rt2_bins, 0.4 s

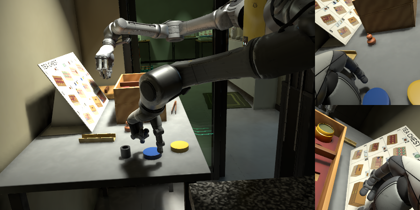R 724 -237 153, 3 8 -100, 34 93 9, 19, tips 16 33 134, 26 68 136, 7 68 135, -11 43 71. L 516 297 42, -13 -11 -99, -66 75 0, 46, tips 12 -8 134, 16 -93 136, 7 -47 80, -11 -43 71. Base. Camera 489 986 372, 0 -95 -30, -100 1 -5

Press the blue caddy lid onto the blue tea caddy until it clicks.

0 128 128 128 128 128 128 207 128 128 128 128 128 128 128 128 128 128 128 128 128 128 113 128 129 128 164 129 122 128 128 135 128 128 128 128 128 128 128 128 128 128
